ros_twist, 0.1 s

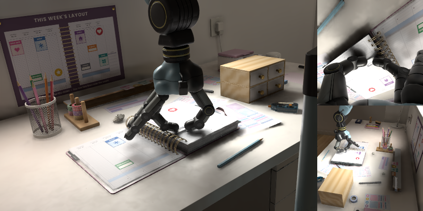R 333 -143 33, 1 -1 -100, 74 67 0, 12, tips 0 -19 158, 30 125 157, 0 16 159, -30 123 158. Base. Camera -101 385 361, 65 -68 -36, -74 -66 -9

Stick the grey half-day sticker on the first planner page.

twist: {linear: {x: 0.000, y: 0.000, z: 0.000}, angular: {x: 0.00, y: 0.00, z: 0.00}}
gripper: {position: 0.013}
thumb: {thumb_x: 0.000, thumb_y: 0.000, thumb_z: 0.000}
index: {index_x: 0.000, index_y: 0.000, index_z: 0.000}
middle: {middle_x: 0.000, middle_y: 0.000, middle_z: 0.000}
ring: {ring_x: 0.000, ring_y: 0.000, ring_z: 0.000}
cmd_vel: {linear: {x: 0.000, y: 0.000}, angular: {z: 0.00}}
